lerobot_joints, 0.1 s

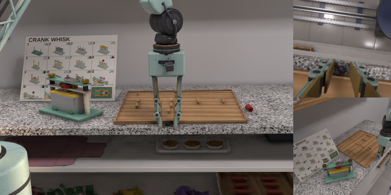R joints 97 31 120 0 30 123, -53 -636 25, 0 0 -100, 64 77 0, 38. Torso joints 49. Base. Camera -1131 209 492, 79 -55 -27, -58 -81 -3
{"j1.pos": 97.4, "j2.pos": 30.9, "j3.pos": 119.6, "j4.pos": -0.2, "j5.pos": 29.7, "j6.pos": 122.8, "grip.pos": 21, "t1.pos": 48.8, "forward.pos": 0.0, "left.pos": 0.0, "turn_left.pos": 0.0}

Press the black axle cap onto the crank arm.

{"j1.pos": 97.4, "j2.pos": 30.9, "j3.pos": 119.7, "j4.pos": -0.2, "j5.pos": 29.5, "j6.pos": 122.8, "grip.pos": 22, "t1.pos": 48.8, "forward.pos": 0.1, "left.pos": 0.0, "turn_left.pos": 0.0}
